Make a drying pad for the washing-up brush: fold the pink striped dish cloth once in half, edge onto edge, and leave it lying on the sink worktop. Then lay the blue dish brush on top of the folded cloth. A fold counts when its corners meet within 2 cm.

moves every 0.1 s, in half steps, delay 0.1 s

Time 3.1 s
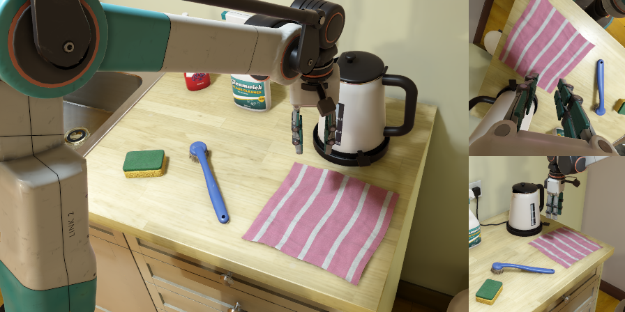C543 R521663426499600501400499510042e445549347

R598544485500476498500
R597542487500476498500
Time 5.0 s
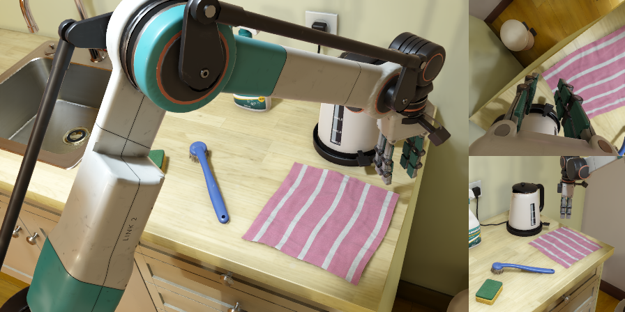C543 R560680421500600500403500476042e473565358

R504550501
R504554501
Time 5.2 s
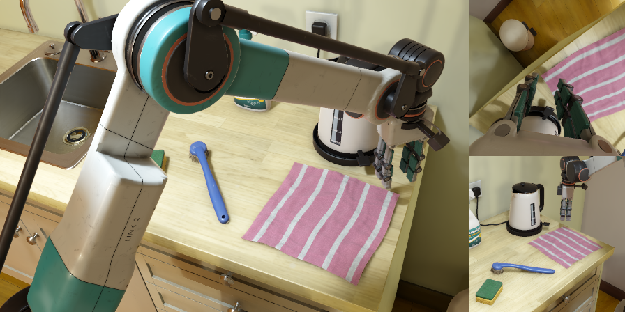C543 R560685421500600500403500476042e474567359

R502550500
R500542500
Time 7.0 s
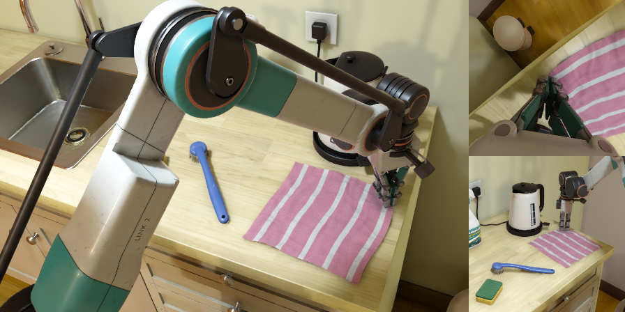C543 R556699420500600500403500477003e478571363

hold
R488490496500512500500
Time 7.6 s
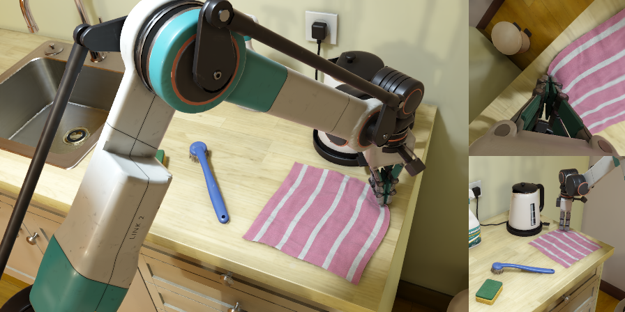C543 R552694419500600500400500491003e474567361

R463452492500536500500
R460462494500536500500
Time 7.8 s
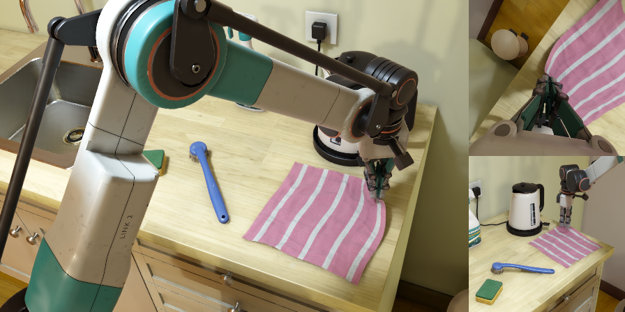C543 R549688418500600500400500505003e469563358

R457472493500536500500
R455480493500534502500
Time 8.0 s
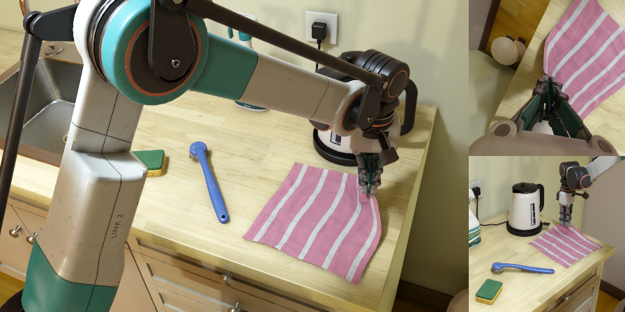C543 R545685418500600500401500515003e465560356

R451484492500534502500
R448490494500536500500
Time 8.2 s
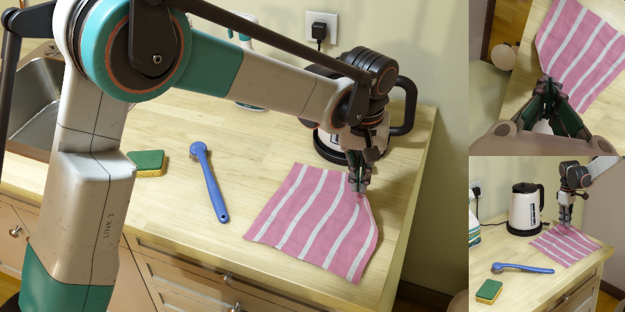C543 R539682417500600500405500531003e462558354

R446494498500536500500
R443494501502536500500
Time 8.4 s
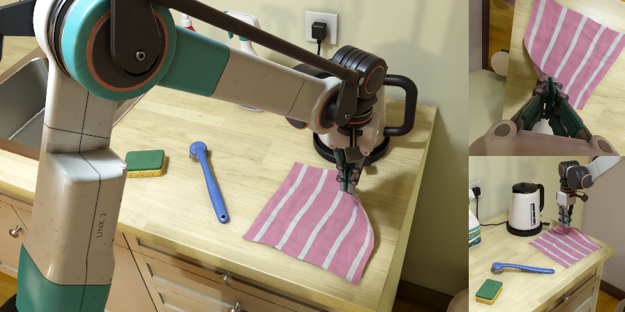C543 R534681417500600500410500544003e458555353

R441490505502536500500
R434486508500536502500
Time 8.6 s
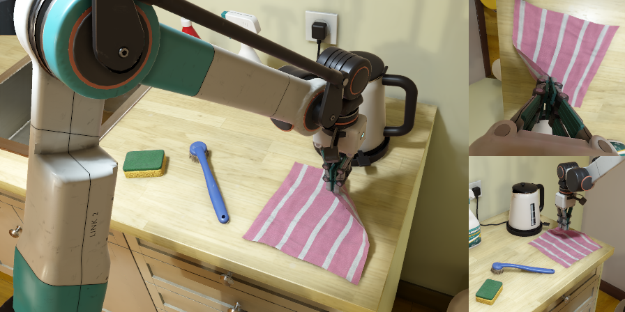C543 R528681417500600500417500556003e455554351

R429482515500536502500
R427474525500534500500
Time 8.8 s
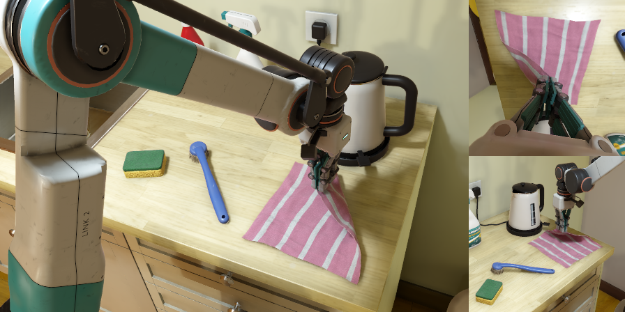C543 R521680418500600500426500567003e451552350

R430470533500534500500
R443476542500536502500
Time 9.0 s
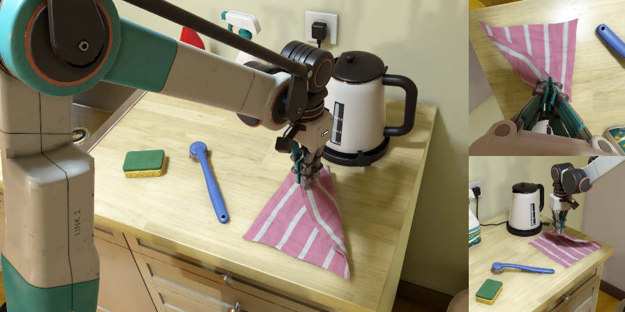C543 R513677421501600500435500576003e446550349

R462486547502536502500
R486504550502536500500
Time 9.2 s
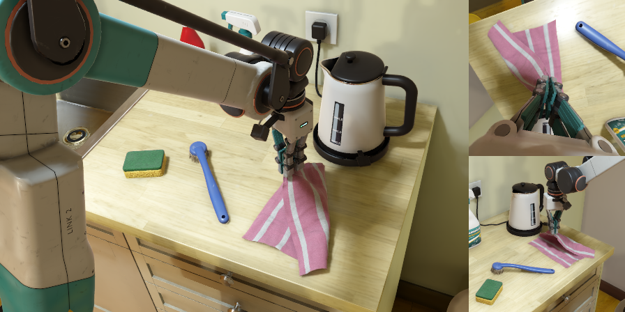C543 R506674425500600500446500584003e443549349

R506520550500536500500
R523536548500534502500
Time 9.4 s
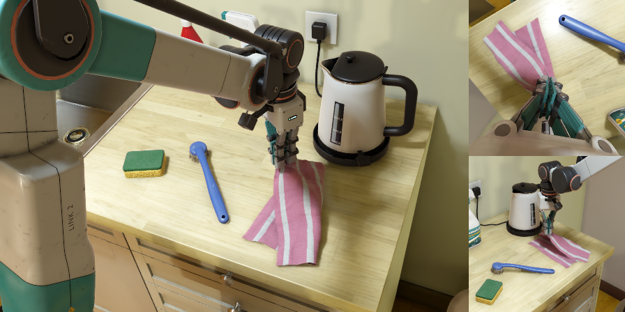C543 R504675431501600500459500591003e443550351

R529546545502530502500
R528550541502524500500
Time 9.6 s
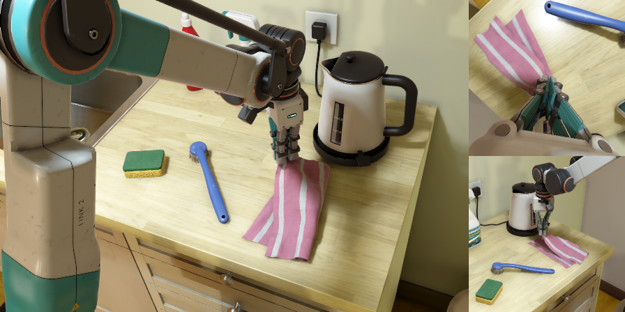C543 R505677436500600499468501595003e447553357

R521548534502516498500
R512540526500510500500
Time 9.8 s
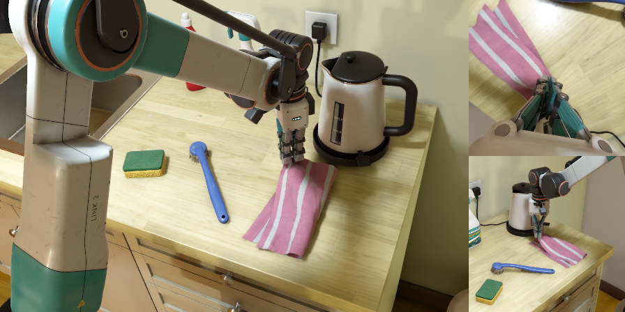C543 R509685442500600500481500598003e452557363

R507528519500506500500
R503512509
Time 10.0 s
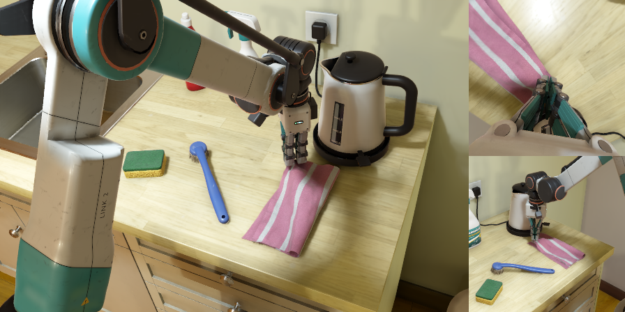C543 R511690445500600500485500599003e454561368

hold
hold
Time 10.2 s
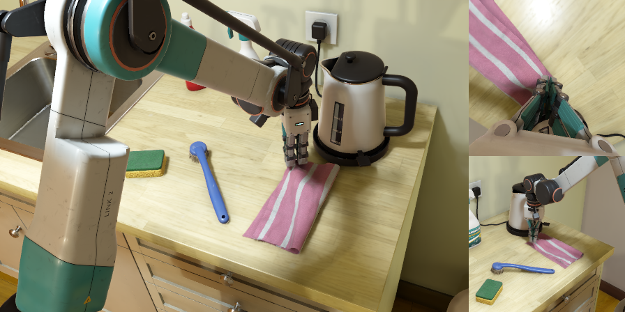C543 R511692447500600500486500599003e455562369

R500498498
hold
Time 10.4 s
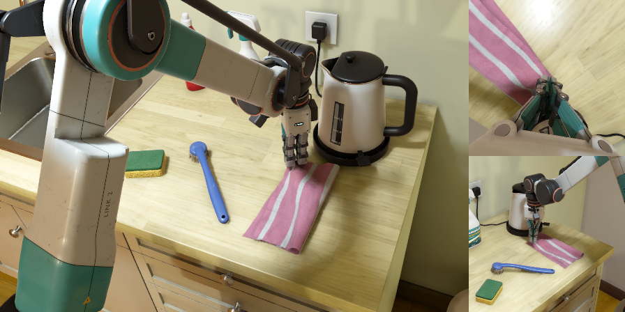C543 R511692446500600500486500599003e455562369

hold
R501496496
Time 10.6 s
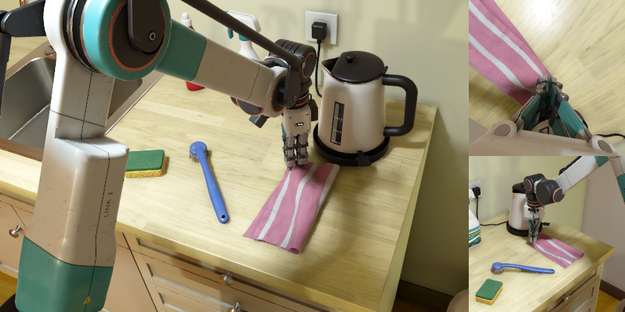C543 R511692447500600500486500599003e455562369

R501496494
hold
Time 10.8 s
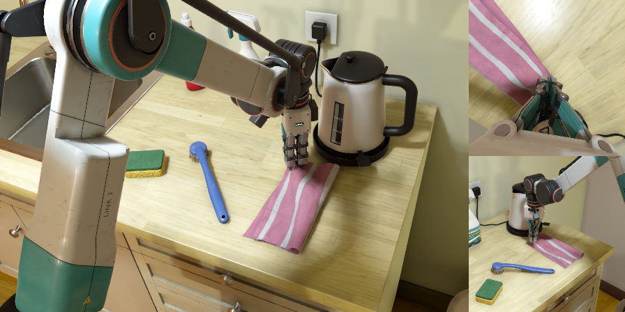C543 R511692447500600500486500599003e455562369

hold
R500498498
